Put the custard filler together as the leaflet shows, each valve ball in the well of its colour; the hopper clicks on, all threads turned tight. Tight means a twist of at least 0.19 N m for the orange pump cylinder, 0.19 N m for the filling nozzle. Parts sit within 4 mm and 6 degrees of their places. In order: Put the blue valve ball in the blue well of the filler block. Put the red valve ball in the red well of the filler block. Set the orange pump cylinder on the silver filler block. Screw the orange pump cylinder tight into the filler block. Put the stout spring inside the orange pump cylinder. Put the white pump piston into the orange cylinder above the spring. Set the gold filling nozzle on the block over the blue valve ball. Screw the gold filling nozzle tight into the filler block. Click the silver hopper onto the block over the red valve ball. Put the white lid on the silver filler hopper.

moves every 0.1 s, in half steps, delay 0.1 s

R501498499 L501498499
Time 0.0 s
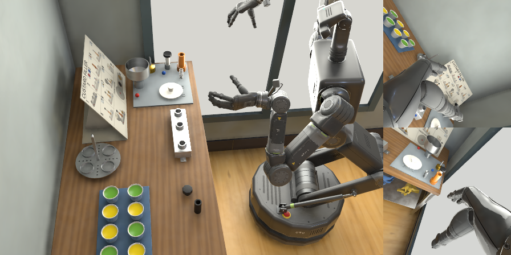C548 R563763654500600500400500510096t515488623i521606624m504606625r487607622l472604602e661703678 L532749530428489569569488571096t515512623i521394624m504394625r487393622l472396602e591825489

R501492499e499504511 L501492499e497502521
R504476499e497502530 L504476499e498498555
R503458500e495492539 L506456500501500501500e503486581
R504444502500500503500e492480536 L504442502e504468588
R503438500e493472528 L503440500e501458585
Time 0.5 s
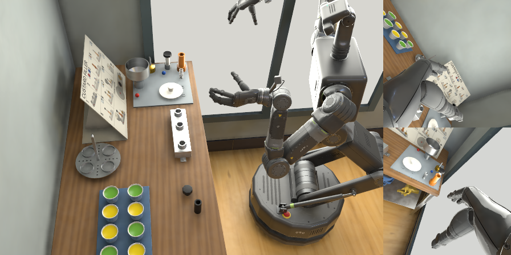C548 R564756653499600500400499510096t515488623i521606624m504606625r487607622l472604602e661702683 L533744530428488569569488571096t515512623i521394624m504394625r487393622l472396602e591824501

R500502506500500500500 L503496506e497496484
L511480503e496482450
Le501488459
R501494501
hold
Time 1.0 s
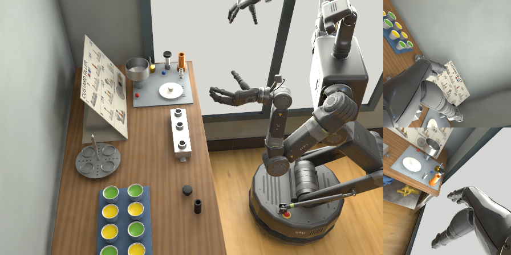C548 R564757654500600500400500510096t515488623i521606624m504606625r487607622l472604602e660702683 L533743530428488568569488571096t515512623i521394624m504394625r487393622l472396602e591823500

R501494501500500500500 B501501500
R501498501 B505506500
B512515500
B520525500
B528535500
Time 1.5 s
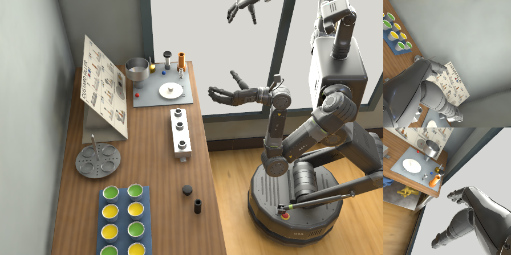C548 R560757650499600499400499510096t515488623i521606624m504606625r487607622l472604602e655702678 L530742527428488568569489571096t515512623i521394624m504394625r487393622l472396602e586823494

B534542500
B538548500
B540550500
B541551500
B540549500
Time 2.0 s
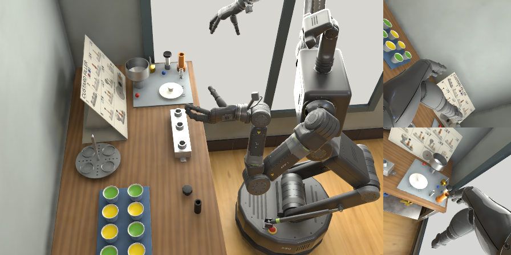C548 R537757626500600500400500510096t515488623i521606624m504606625r487607622l472604602e633702655 L506743503428489568569488571096t515512623i521394624m504394625r487393622l472396602e563823472

B537546500
B532540500
B526533500
B519524500
B512514500
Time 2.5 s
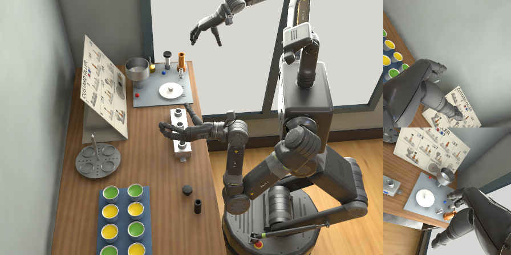C548 R518757607500600500400500510096t515488623i521606624m504606625r487607622l472604602e616702637 L487744484428488568569488571096t515512623i521394624m504394625r487393622l472396602e545823454

hold
hold
hold
hold
L497502494500500500500
